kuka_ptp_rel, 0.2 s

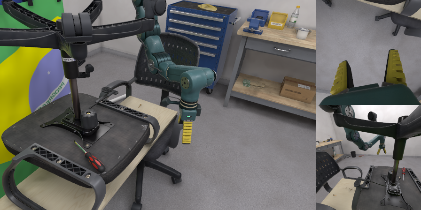R joints 30 13 19 77 0 -109 -59, 344 -269 842, 0 1 -100, -48 88 0, 92. Torso joints 324. Base. Camera 529 -955 1425, -34 76 -55, 89 45 7

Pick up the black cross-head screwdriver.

PTP_REL {A1 5.97, A2 -0.93, A3 0.10, A4 0.31, A5 -0.17, A6 0.40, A7 -13.53}
